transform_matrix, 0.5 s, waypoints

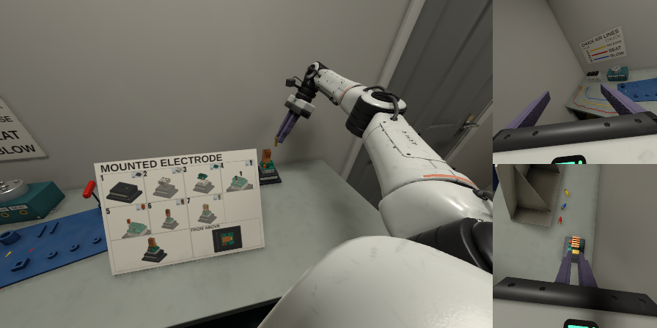R 509 -579 1082, 22 38 -90, 86 -51 0, 15. L 399 491 1340, 94 21 -27, 11 -93 -34, 128. Base. Head -42 34. Camera 136 -59 1376, 62 -55 -56, -67 -74 0
right matrix: 0.459 0.862 0.217 0.509 0.775 -0.508 0.376 -0.579 0.434 -0.004 -0.901 1.082; gripper: 0.015
left matrix: 0.318 0.110 0.942 0.399 -0.292 -0.934 0.207 0.491 0.902 -0.341 -0.265 1.340; gripper: 0.128
base: 0.000 0.000 0.000
head: -0.732 0.593

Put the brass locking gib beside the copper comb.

right matrix: 0.456 0.863 0.217 0.516 0.779 -0.505 0.372 -0.568 0.431 -0.001 -0.903 1.016; gripper: 0.000
left matrix: 0.318 0.110 0.942 0.398 -0.292 -0.934 0.208 0.491 0.902 -0.341 -0.265 1.340
head: -0.730 0.593
